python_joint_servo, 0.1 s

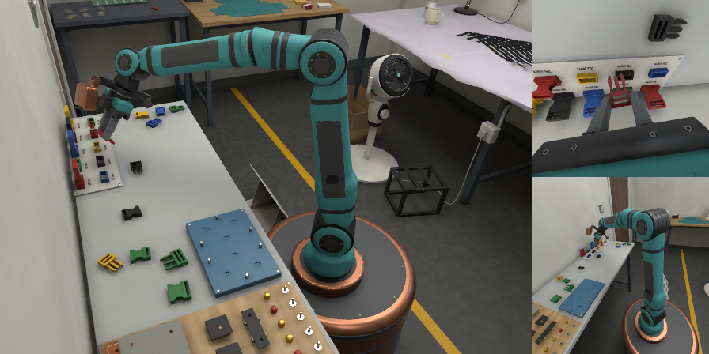R joints 62 5 99 31 57 -63, 488 -590 946, 54 -10 -83, 20 98 1, 34. Base. Camera 1007 482 1632, -61 -51 -60, -66 75 4
arm.servo_j([1.075, 0.092, 1.730, 0.536, 0.992, -1.095])
arm.gripper.move(0.034)
base.move(0.000, 0.000, 0.000)

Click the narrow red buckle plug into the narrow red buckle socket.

arm.servo_j([1.212, 0.125, 1.779, 1.028, 0.825, -1.466])
arm.gripper.move(0.000)
